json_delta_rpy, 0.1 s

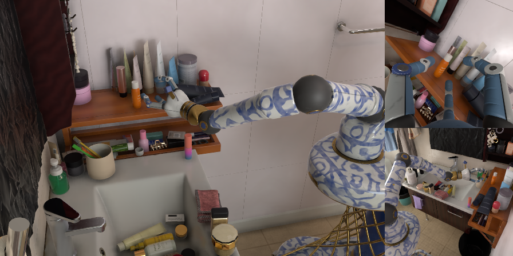R 683 -275 373, 56 -83 6, -83 -56 3, 63, tips 0 -40 147, 34 20 147, -34 20 146. Camera 830 902 991, -19 -82 -54, -97 23 0

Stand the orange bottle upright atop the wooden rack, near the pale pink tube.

{"done": true}
